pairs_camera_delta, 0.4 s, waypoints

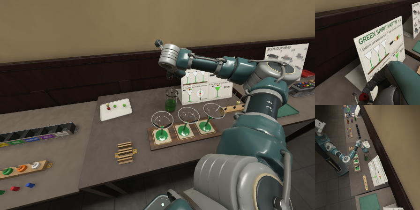R 78 -162 638, -24 37 90, 84 -39 38, 6, tips 16 31 124, 16 59 126, 7 45 63, -10 43 56, -22 42 51. Base. Head -38 46. Camera 1419, 0 -70 -72

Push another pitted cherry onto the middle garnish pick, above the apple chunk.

position x=+102 y=+0 z=-17 rotation rx=-0.2 ry=+1.8 rz=+1.9 grip=-6 thumb thumb_x=+2 thumb_y=+12 thumb_z=-4 index index_x=+1 index_y=-12 index_z=-4 ring ring_x=+0 ring_y=+1 ring_z=-1 little little_x=+0 little_y=+0 little_z=+0 | base forward=+0 left=+0 turn_left=+0.0 | head pan=+0.2 tilt=+0.0
